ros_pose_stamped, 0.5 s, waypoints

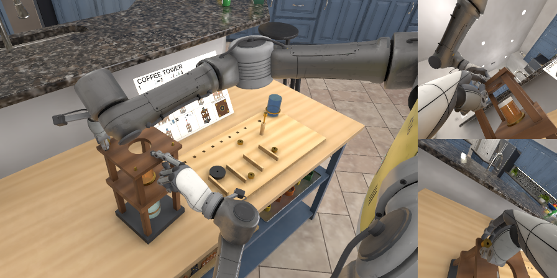R 725 131 322, 0 1 -100, 85 -52 -1, 17, tips 16 36 133, 26 67 135, 6 71 135, -11 43 68. L 569 92 251, 87 5 -49, -48 -4 -87, 0, tips 27 -85 102, 31 -119 131, 5 -44 70, -11 -40 63. Base. Camera 186 463 836, 42 -64 -65, -83 -56 2
right_pose: {position: {x: 0.7254, y: 0.1306, z: 0.3220}, orientation: {x: -0.873, y: -0.488, z: -0.001, w: 0.004}}
right_gripper: {position: 0.0171}
right_thumb: {thumb_x: 0.0162, thumb_y: 0.0356, thumb_z: 0.1327}
right_index: {index_x: 0.0259, index_y: 0.0671, index_z: 0.1351}
right_middle: {middle_x: 0.0060, middle_y: 0.0708, middle_z: 0.1348}
right_ring: {ring_x: -0.0107, ring_y: 0.0433, ring_z: 0.0679}
left_pose: {position: {x: 0.5686, y: 0.0916, z: 0.2510}, orientation: {x: -0.631, y: 0.587, z: -0.349, w: 0.368}}
left_gripper: {position: 0.0000}
left_thumb: {thumb_x: 0.0272, thumb_y: -0.0851, thumb_z: 0.1016}
left_index: {index_x: 0.0315, index_y: -0.1185, index_z: 0.1310}
left_middle: {middle_x: 0.0054, middle_y: -0.0435, middle_z: 0.0700}
left_ring: {ring_x: -0.0108, ring_y: -0.0403, ring_z: 0.0633}
base: {forward: 0.0000, left: 0.0000, turn_left: 0.000}

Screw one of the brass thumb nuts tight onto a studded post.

right_pose: {position: {x: 0.7266, y: 0.1279, z: 0.3227}, orientation: {x: -0.614, y: -0.789, z: 0.002, w: 0.000}}
right_gripper: {position: 0.0229}
right_thumb: {thumb_x: 0.0155, thumb_y: 0.0313, thumb_z: 0.1333}
right_index: {index_x: 0.0261, index_y: 0.0698, index_z: 0.1349}
right_middle: {middle_x: 0.0071, middle_y: 0.0716, middle_z: 0.1346}
right_ring: {ring_x: -0.0106, ring_y: 0.0433, ring_z: 0.0697}
left_pose: {position: {x: 0.5699, y: 0.0909, z: 0.2457}, orientation: {x: -0.634, y: 0.592, z: -0.339, w: 0.365}}
left_thumb: {thumb_x: 0.0275, thumb_y: -0.0852, thumb_z: 0.1019}
left_index: {index_x: 0.0284, index_y: -0.0976, index_z: 0.1370}
left_middle: {middle_x: 0.0055, middle_y: -0.0434, middle_z: 0.0688}
left_ring: {ring_x: -0.0108, ring_y: -0.0403, ring_z: 0.0637}
base: {forward: -0.0001, left: 0.0000, turn_left: 0.000}
